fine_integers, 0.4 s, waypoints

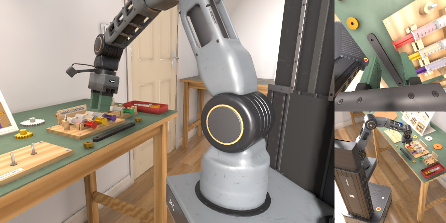R 324 -366 93, 20 9 -98, 46 -89 1, 40. Base. Camera 325 390 259, -28 -93 -24, -96 28 1
32443,-36577,9327,-29917,-7350,-3314,3962,0,0,0

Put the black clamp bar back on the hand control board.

31003,-33722,4671,-28427,-11854,-1939,3961,5,0,4
